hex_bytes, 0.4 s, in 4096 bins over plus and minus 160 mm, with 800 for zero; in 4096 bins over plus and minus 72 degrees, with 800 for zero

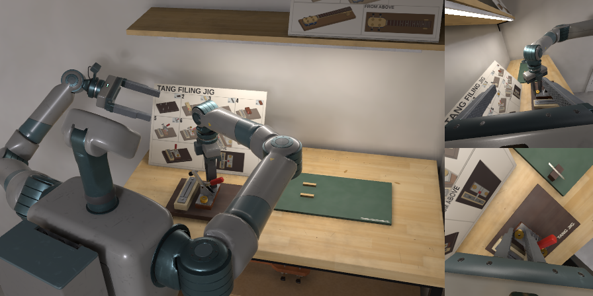R -96 1056 1397, 0 100 0, 27 0 -96, 31. L -274 810 1496, 94 34 -8, -11 8 -99, 128. Base. Camera 1114, -3 55 83, 100 6 0

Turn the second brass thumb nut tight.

7FE7FA7FF7F97FA2B7C13800800800800800800000800800800
